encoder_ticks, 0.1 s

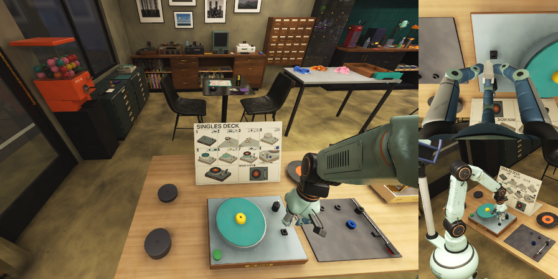R joints 15 5 129 3 38 -76, 324 -91 120, 0 -1 -100, 52 86 -1, 11, tips 0 -16 147, 13 9 147, -6 4 144. Torso joints 268. Base. Camera 59 205 681, 79 -5 -61, -6 -100 0
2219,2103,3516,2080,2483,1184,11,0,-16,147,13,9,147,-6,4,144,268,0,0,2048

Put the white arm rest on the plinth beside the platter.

2201,2114,3536,2084,2455,1196,0,0,-11,145,9,2,144,-6,4,144,268,0,0,2048
